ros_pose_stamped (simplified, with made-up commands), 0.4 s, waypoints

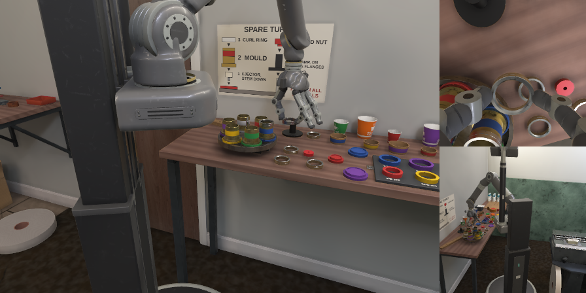R 475 371 119, 1 1 -100, 62 -79 0, 48, tips 0 -37 176, 30 105 172, 0 34 178, -30 109 170. Base. Camera 115 -693 458, 8 92 -39, 100 -9 -1
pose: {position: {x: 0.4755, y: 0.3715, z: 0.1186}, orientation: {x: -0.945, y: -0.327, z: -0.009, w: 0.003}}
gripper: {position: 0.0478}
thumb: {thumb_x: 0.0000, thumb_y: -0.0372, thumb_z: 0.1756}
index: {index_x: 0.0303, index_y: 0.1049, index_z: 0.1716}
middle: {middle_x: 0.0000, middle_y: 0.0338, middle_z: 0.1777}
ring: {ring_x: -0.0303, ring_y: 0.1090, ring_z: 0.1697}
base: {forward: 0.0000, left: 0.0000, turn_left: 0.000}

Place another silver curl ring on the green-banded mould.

pose: {position: {x: 0.3731, y: 0.3289, z: 0.1736}, orientation: {x: -0.962, y: -0.273, z: -0.004, w: 0.000}}
gripper: {position: 0.0332}
thumb: {thumb_x: 0.0000, thumb_y: -0.0186, thumb_z: 0.1707}
index: {index_x: 0.0303, index_y: 0.0946, index_z: 0.1762}
middle: {middle_x: 0.0000, middle_y: 0.0069, middle_z: 0.1697}
ring: {ring_x: -0.0303, ring_y: 0.1081, ring_z: 0.1705}
